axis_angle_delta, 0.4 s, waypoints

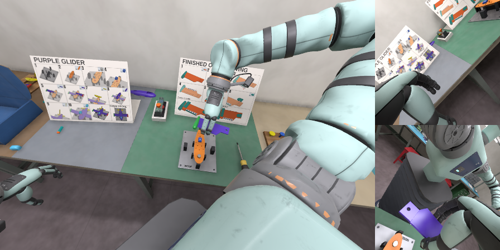R 256 -290 1054, -1 2 -100, -47 88 2, 39, tips 13 10 105, 18 63 105, 4 62 105. L 430 168 932, 0 1 -100, -70 71 1, 58, tips 12 -4 104, 18 -75 106, 3 -75 106. Base. Head -40 46. Camera 109 -52 1380, 45 -44 -77, -64 -77 7

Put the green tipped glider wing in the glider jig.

right position: 2.6 -2.5 -3.8; rotation: 0.30 -0.26 0.92 1.9; gripper: 2.5; thumb: 0.0 1.1 -0.1; index: 0.0 -0.6 -0.1; middle: 0.0 -0.5 -0.1
left position: 0.0 0.0 0.0; rotation: -0.75 -0.66 -0.10 0.1; gripper: 5.8; thumb: 0.0 0.0 0.0; index: 0.0 0.0 0.0; middle: 0.0 0.0 0.0
base: 0.0 0.0 0.0
head: -0.1 0.0
